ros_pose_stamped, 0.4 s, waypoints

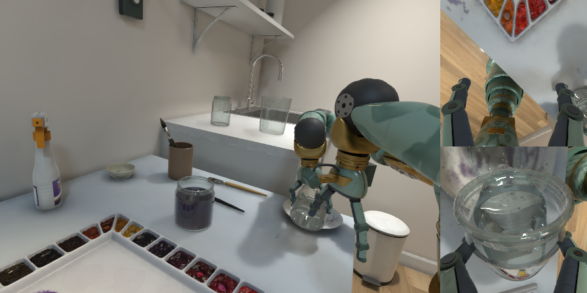R 246 -233 850, -13 12 -98, -63 76 18, 67, tips 0 -37 96, 0 41 97. L 355 -46 929, 0 0 -100, 0 -100 0, 83, tips 0 50 96, 0 -49 97. Camera 607 194 1124, -28 -92 -28, -96 27 9
right_pose: {position: {x: 0.2464, y: -0.2330, z: 0.8500}, orientation: {x: 0.339, y: -0.936, z: -0.081, w: 0.043}}
right_gripper: {position: 0.0672}
right_thumb: {thumb_x: 0.0000, thumb_y: -0.0375, thumb_z: 0.0965}
right_index: {index_x: 0.0000, index_y: 0.0406, index_z: 0.0968}
left_pose: {position: {x: 0.3553, y: -0.0460, z: 0.9292}, orientation: {x: -1.000, y: -0.001, z: 0.002, w: 0.001}}
left_gripper: {position: 0.0832}
left_thumb: {thumb_x: 0.0000, thumb_y: 0.0497, thumb_z: 0.0964}
left_index: {index_x: 0.0000, index_y: -0.0493, index_z: 0.0967}

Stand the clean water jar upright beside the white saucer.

right_pose: {position: {x: 0.2464, y: -0.2326, z: 0.8526}, orientation: {x: 0.337, y: -0.937, z: -0.073, w: 0.062}}
right_gripper: {position: 0.0528}
right_thumb: {thumb_x: 0.0000, thumb_y: 0.0033, thumb_z: 0.0845}
right_index: {index_x: 0.0000, index_y: -0.0175, index_z: 0.0698}
left_pose: {position: {x: 0.3552, y: -0.0460, z: 0.9293}, orientation: {x: -1.000, y: -0.001, z: 0.001, w: 0.001}}
